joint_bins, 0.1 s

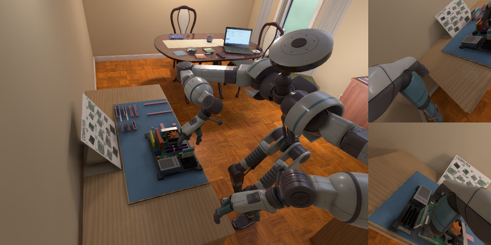R joints 105 44 -84 137 45 -94 90, 564 -48 157, -1 2 -100, 100 0 -1, 55, tips 22 6 153, 21 109 155, 9 54 93. L joints 56 100 -29 129 85 -49 18, 558 416 236, -1 1 -100, -94 34 1, 119, tips 22 14 152, 30 -130 154, 6 -130 154. Torso joints 429. Base. Camera 918 674 949, -31 -72 -63, -94 33 9

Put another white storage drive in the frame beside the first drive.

130 140 130 124 134 146 105 118 128 128 128 128 128 128 128 128 128 128 128 128 128 128 128 128 255 128 128 128 128 128 128 128 128 128 128 128 128 128
